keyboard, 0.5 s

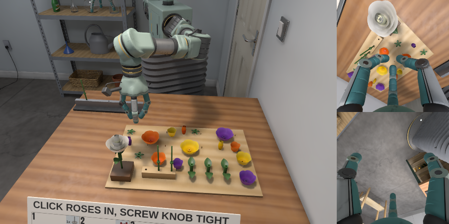R -443 328 1654, 0 100 0, 34 0 -94, 142, tips 0 -82 147, 71 41 147, -71 41 147. L -110 462 619, 0 99 -11, -92 4 39, 20, tips 0 17 146, 16 -9 147, -16 -9 147. Base. Camera 672, 0 58 81, 100 0 0

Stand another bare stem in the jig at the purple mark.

L> d56 f19 s66 k1 q2
